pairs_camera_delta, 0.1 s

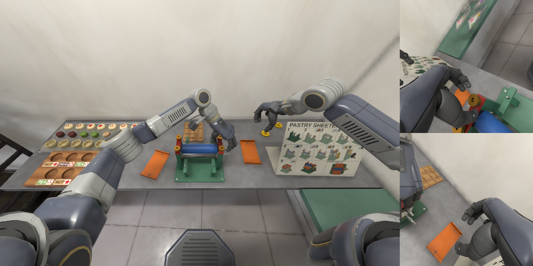R 260 -35 556, 0 67 74, -28 -71 64, 44, tips 15 17 124, 24 76 125, 6 76 126, -10 40 66, -21 39 60. L 100 55 598, 4 64 77, -88 -35 34, 44, tips 15 -17 124, 24 -75 125, 6 -76 125, -10 -40 65, -22 -39 59. Base. Head 0 48. Camera 1528, 0 -67 -75

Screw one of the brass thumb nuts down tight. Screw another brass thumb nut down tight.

R: position x=-16 y=+8 z=+3 rotation rx=+0.2 ry=-7.6 rz=-8.5 grip=+1 thumb thumb_x=+0 thumb_y=+0 thumb_z=+0 index index_x=+0 index_y=+0 index_z=+0 middle middle_x=+0 middle_y=+0 middle_z=+0 ring ring_x=+0 ring_y=+0 ring_z=+0 little little_x=+0 little_y=+0 little_z=+0 | L: position x=-12 y=-21 z=-24 rotation rx=-0.3 ry=-4.3 rz=-4.7 grip=-1 thumb thumb_x=+0 thumb_y=+0 thumb_z=+0 index index_x=+0 index_y=+0 index_z=+0 middle middle_x=+0 middle_y=+0 middle_z=+0 ring ring_x=+0 ring_y=+0 ring_z=+0 little little_x=+0 little_y=+0 little_z=+0 | base forward=+0 left=+0 turn_left=+0.0
